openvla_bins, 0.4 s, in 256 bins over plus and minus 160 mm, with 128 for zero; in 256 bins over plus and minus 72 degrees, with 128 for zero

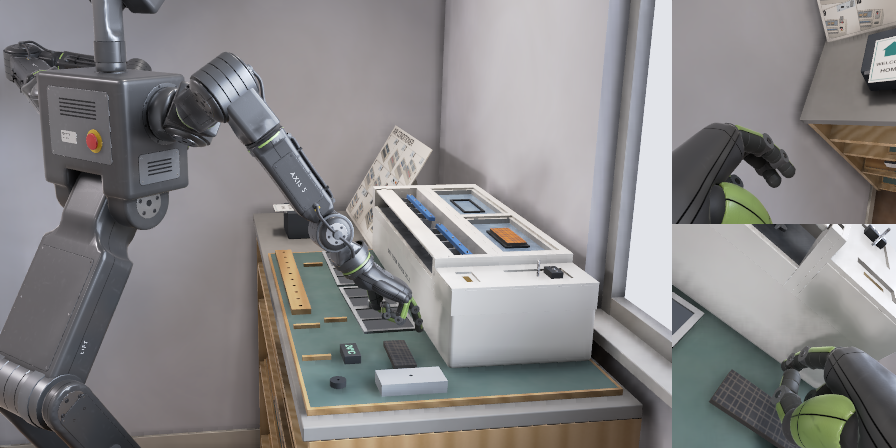R 90 192 1496, -1 96 27, 99 -3 14, 0, tips 32 78 94, 29 110 122, 6 40 64, -10 38 58, -22 37 54. L -430 -208 2246, -1 96 27, -61 21 -76, 47, tips 15 -16 125, 24 -78 126, 6 -78 126, -10 -40 66, -21 -39 59. Base. Camera 639, 1 -97 -26

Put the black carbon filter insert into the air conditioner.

128 128 128 128 128 128 31 124 97 151 126 126 130 127 134 158 128 128 130 129 129 129 128 128 128 128 128 128 126 128 128 128 128 128 128 128 128 128 128 128 128 128 128 128 128 128 128
